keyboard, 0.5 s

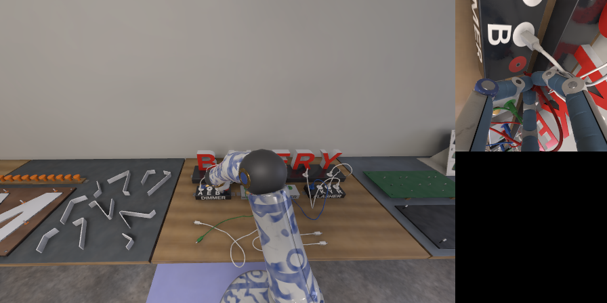R -11 633 585, 17 79 59, 25 -62 75, 3, tips 0 -6 142, 10 3 145, -12 4 145. Base. Camera 715, 0 58 82, 100 0 0

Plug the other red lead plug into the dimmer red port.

> f13 s1 k1 z4 thumb 0 4 -2 index -4 -2 -5 middle 5 -3 -4
